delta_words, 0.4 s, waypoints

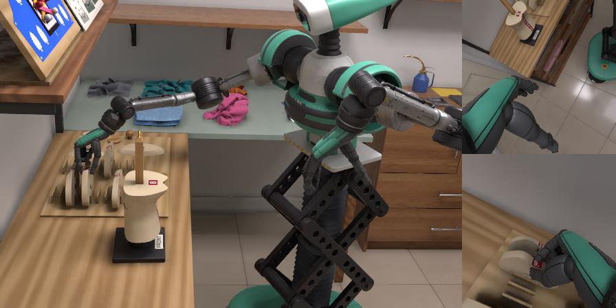R -398 803 1603, 2 96 -27, -100 -1 -8, 5, tips 15 33 125, 15 61 126, 6 43 74, -10 40 66, -22 39 59. L 264 548 1097, 33 93 -14, 86 -36 -37, 96, tips 15 12 123, 21 -106 124, 4 -106 125, -13 -107 122, -28 -104 102. Base. Camera 910, 2 41 91, 100 -6 0

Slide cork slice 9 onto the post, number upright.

R up 40 tipaway 0 close 5t502515494i503486494m500500496r500500495l501500497 L right 0 B500500500
